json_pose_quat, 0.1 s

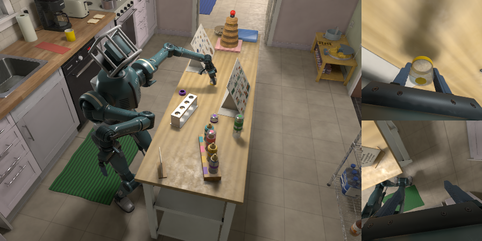R 349 -395 253, 0 -1 -100, 16 -99 1, 110. L 277 751 67, 20 21 -96, -72 69 0, 54. Base. Camera 1091 -897 1297, -42 61 -67, 83 56 0
{"right": {"position": [0.349, -0.395, 0.253], "rotation": [0.004, 0.997, 0.083, 0.000], "gripper": 0.110}, "left": {"position": [0.277, 0.751, 0.067], "rotation": [0.136, -0.387, 0.910, 0.060], "gripper": 0.054}, "base": [0.000, 0.000, 0.000]}

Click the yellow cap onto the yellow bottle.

{"right": {"position": [0.349, -0.395, 0.254]}, "left": {"position": [0.301, 0.704, 0.082], "rotation": [0.137, -0.363, 0.920, 0.056], "gripper": 0.051}}
